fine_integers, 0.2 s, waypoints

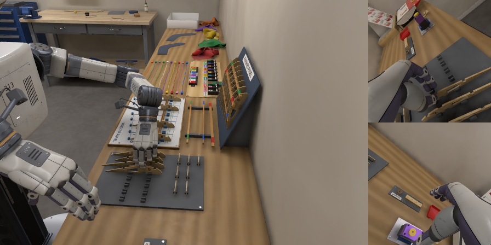R 450 -396 263, 0 -1 -100, 100 0 0, 96, tips 15 -12 123, 21 106 124, 4 106 125, -13 107 122, -28 104 102. L 506 -42 55, 0 -5 -100, 0 100 -5, 10, tips 15 -34 124, 24 -59 126, 6 -60 125, -10 -40 66, -21 -39 59. Base. Camera 691 -707 646, -6 84 -54, 100 7 1
45034,-39609,26286,22161,22157,-43,9600,1495,-1203,12307,2111,10564,12424,395,10632,12533,-1254,10667,12163,-2812,10436,10223,50629,-4189,5547,52,-31377,832,994,1454,-3442,12431,2412,-5912,12565,636,-5960,12510,-976,-3984,6603,-2131,-3875,5935,0,0,0

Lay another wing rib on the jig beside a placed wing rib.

45074,-39572,26276,22225,22212,0,9600,1492,-1201,12307,2112,10562,12425,393,10631,12533,-1256,10666,12164,-2813,10435,10223,50670,-4144,5125,56,-31392,852,884,1463,-3505,12435,2420,-5878,12580,638,-5831,12487,-979,-3992,6560,-2093,-3907,5865,2,106,0
